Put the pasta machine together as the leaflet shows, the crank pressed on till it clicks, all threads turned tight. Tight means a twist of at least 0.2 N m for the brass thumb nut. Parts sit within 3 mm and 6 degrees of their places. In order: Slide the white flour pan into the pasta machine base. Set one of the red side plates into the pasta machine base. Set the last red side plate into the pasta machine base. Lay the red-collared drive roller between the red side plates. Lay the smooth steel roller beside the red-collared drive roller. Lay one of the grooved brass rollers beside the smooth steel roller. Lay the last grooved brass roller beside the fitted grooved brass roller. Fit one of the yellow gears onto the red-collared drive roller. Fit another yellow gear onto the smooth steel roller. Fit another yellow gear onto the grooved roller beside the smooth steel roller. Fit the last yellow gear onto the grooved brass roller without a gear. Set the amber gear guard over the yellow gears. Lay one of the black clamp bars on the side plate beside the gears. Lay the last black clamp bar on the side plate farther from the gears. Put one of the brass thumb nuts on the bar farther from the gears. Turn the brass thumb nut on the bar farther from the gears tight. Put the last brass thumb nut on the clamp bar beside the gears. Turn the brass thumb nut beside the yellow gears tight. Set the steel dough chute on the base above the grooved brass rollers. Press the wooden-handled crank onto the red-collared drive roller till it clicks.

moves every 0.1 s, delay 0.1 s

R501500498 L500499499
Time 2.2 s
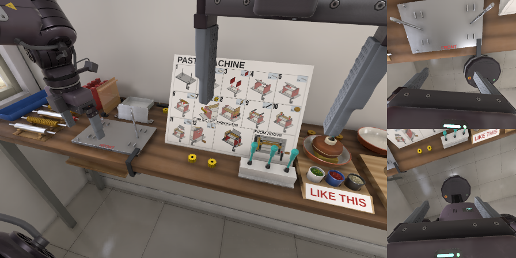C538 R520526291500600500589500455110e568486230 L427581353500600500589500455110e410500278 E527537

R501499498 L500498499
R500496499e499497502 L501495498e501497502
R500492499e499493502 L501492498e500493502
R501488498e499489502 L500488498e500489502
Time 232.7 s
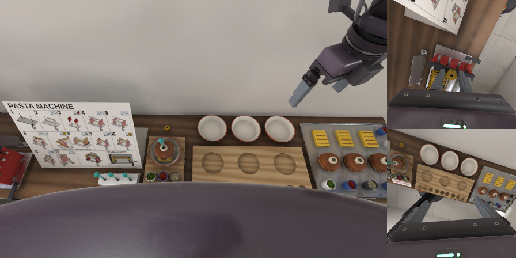C563 R572587316500600500594500535110e621511261 L321660299500600500543500410032e375559257 E500563

L502499499500446500500
L501499499500446501500
L502499499500446500500
L502498498501445500500e500501501
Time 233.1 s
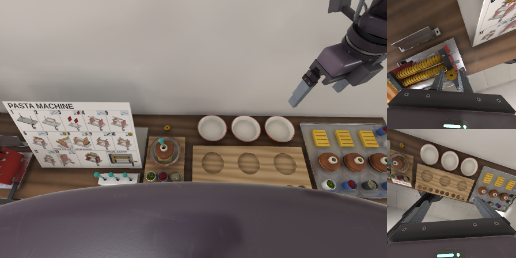C563 R572587316500600500594500535110e621511261 L321660299499600499596500471032e376561257 E500563

L502499498501445500500
L501498499500445500500
L502499499500446500500
L503499499501446500500
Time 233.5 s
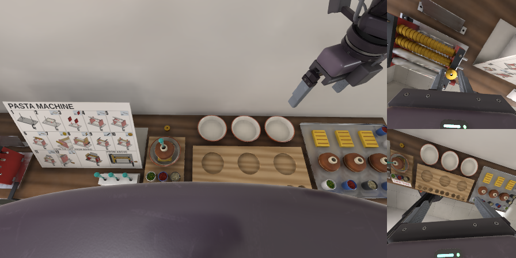C563 R572587316500600500594500535110e621511261 L321660299500600500585500553032e376563257 E500563

L502499498500446500468
L501498498500445500500
L502499498500453500500
L502499498500492500500
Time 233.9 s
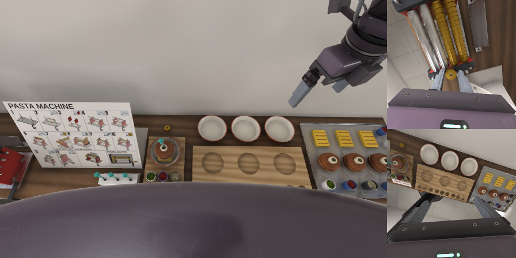C563 R572587316500600500594500535110e621511261 L321660298500600500520500598032e377565257 E500563

L502499499500533501500
L501498499500551501500
L501498499500555500500
L502498499500555500500e498494502
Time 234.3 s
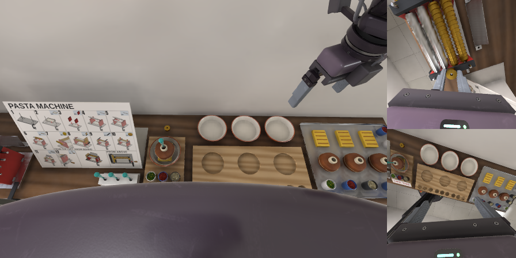C563 R572587316500600500594500535110e621511261 L321660298499600500562501579025e376563257 E500563

L502498500500555500500
L502498500500555500500
L502498500500555500500
L503498500500555500500
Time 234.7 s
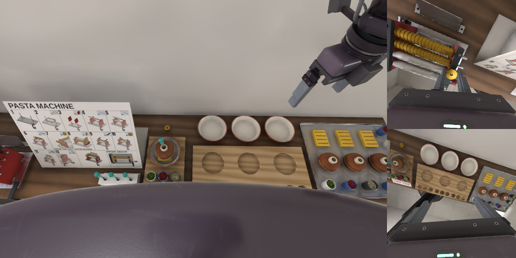C563 R572587316500600500594500535110e622511261 L321660298499600500600501506025e376561257 E500563

L503498500500555500500
L503498500500555500500
L503498500500555500500
L504498500500554500500
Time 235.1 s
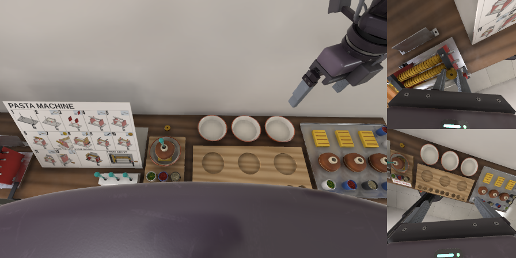C563 R572587316500600500594500535110e622511261 L321660298499600500571501430025e376560256 E500563

L504498500499555500500
L504498499499555499500
L504498499500555499500
L504498499500555500500
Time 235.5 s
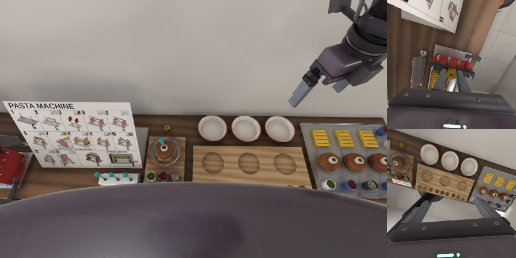C563 R572587316500600500594500535110e622511260 L321660298499600500496500400025e376558257 E500563

L504498499500554500500
L504498499499554499500e502495506
L504498498499555500500e500495505
L504498498499556500500
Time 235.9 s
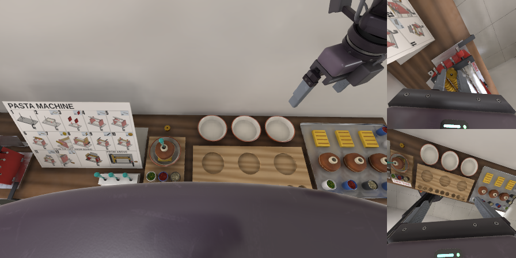C563 R572586316500600500594500535110e622510260 L321660299499600500424499435025e375555257 E500563

L504498498499555500500
L503498498499555500500
L503498498499555500510
L503498498500554500507
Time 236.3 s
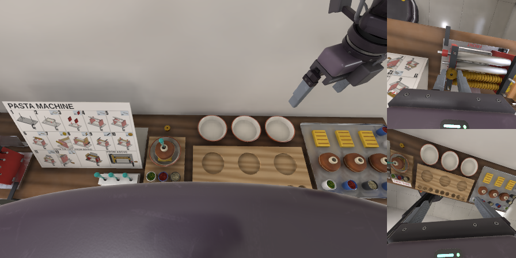C563 R572587316500600500594500535110e622511260 L321660299499600500401499515025e375555257 E500563

L503498498500550499500
L503498498499531500500
L502498498499511500500
L501498498500502500500
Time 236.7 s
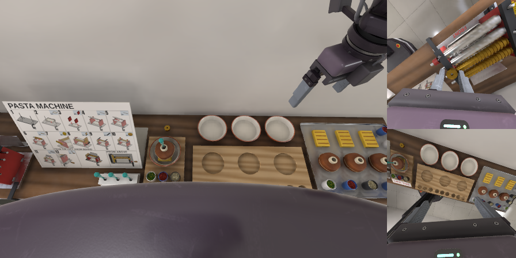C563 R572587316500600500594500535110e621511260 L321660299499600500426500567032e375554257 E500563

hold
hold
hold
hold
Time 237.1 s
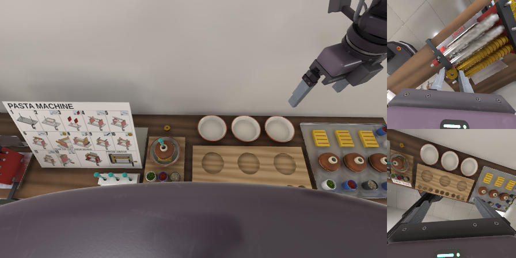C563 R572587316500600500594500535110e621511261 L321660298499600500426500568032e375554257 E500563

hold
L501499499500477500500
L501499499500453500500
L501499499500446500500
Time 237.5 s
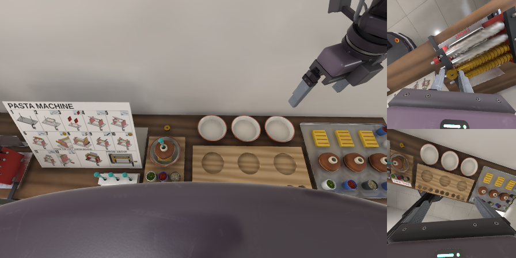C563 R572587316500600500594500535110e621511261 L321660298500600500412500548032e375555258 E500563

L501498498501446500500
L501498498501445501500
L501499498500445501500
L502499499500446500500
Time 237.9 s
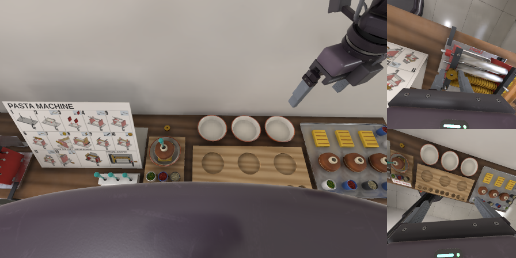C563 R572587316500600500594500535110e621511261 L321660298499600500410499457032e375557257 E500563

L502499500501446500500
L501499499501445500500e500501503
L501498498500445500500
L502498499500446500500
